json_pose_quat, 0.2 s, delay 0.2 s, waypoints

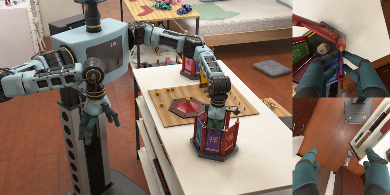R 386 -276 314, 0 0 -100, 0 100 0, 112, tips 19 -66 131, 19 66 131, -19 66 131, -19 -66 131. L 568 177 145, -1 0 -100, 41 -91 0, 0, tips 19 8 131, 19 -8 131, -19 -7 131, -19 9 130. Base. Camera 1118 -829 979, -58 63 -51, 74 68 -1
{"right": {"position": [0.386, -0.276, 0.314], "rotation": [0.001, 0.000, -1.000, 0.000], "gripper": 0.112, "thumb": [0.019, -0.066, 0.131], "index": [0.019, 0.066, 0.131], "middle": [-0.019, 0.066, 0.131], "ring": [-0.019, -0.066, 0.131]}, "left": {"position": [0.568, 0.177, 0.145], "rotation": [0.000, -0.978, -0.207, 0.003], "gripper": 0.000, "thumb": [0.019, 0.008, 0.131], "index": [0.019, -0.008, 0.131], "middle": [-0.019, -0.007, 0.131], "ring": [-0.019, 0.009, 0.130]}, "base": [0.000, 0.000, 0.000]}

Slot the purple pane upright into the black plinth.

{"right": {"rotation": [0.000, 0.000, -1.000, 0.000]}, "left": {"position": [0.568, 0.177, 0.144], "gripper": 0.010, "thumb": [0.019, 0.012, 0.131], "index": [0.019, -0.012, 0.131], "middle": [-0.019, -0.013, 0.130], "ring": [-0.019, 0.013, 0.130]}, "base": [0.000, 0.000, -0.001]}
